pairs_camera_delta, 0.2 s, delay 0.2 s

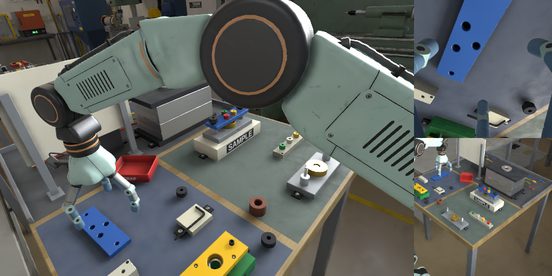R -226 151 549, 9 86 50, 64 -44 64, 113, tips 0 -65 146, 56 32 147, -56 32 147. Base. Camera 1303, -8 -86 -51

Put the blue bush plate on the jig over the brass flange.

position x=-4 y=+19 z=+10 rotation rx=+0.1 ry=-0.3 rz=+0.4 grip=-1 thumb thumb_x=+0 thumb_y=+0 thumb_z=+0 index index_x=+0 index_y=+0 index_z=+0 middle middle_x=+0 middle_y=+0 middle_z=+0
